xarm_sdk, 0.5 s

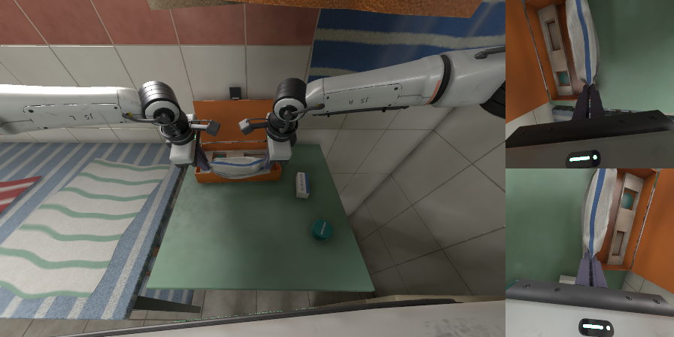R 518 -83 112, 26 7 -96, 97 -3 26, 3. L 526 119 113, 27 -9 -96, -96 3 -27, 4. Base. Head -4 49. Camera 148 -6 518, 66 -5 -75, -8 -100 0
right.set_servo_cartesian([518.2, -83.3, 111.9, 165.0, -4.4, 89.5])
right.set_gripper_position(23)
left.set_servo_cartesian([526.1, 119.1, 113.1, -164.1, -4.6, -93.0])
left.set_gripper_position(29)
base.move(0.0, 0.0, 0.0)
head.move(-4.4, 48.8)

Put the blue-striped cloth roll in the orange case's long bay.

right.set_servo_cartesian([542.0, -84.4, 112.8, 163.4, -4.8, 89.6])
right.set_gripper_position(8)
left.set_servo_cartesian([547.6, 118.7, 113.9, -162.9, -4.7, -92.9])
left.set_gripper_position(0)
base.move(-0.2, 0.0, 0.0)
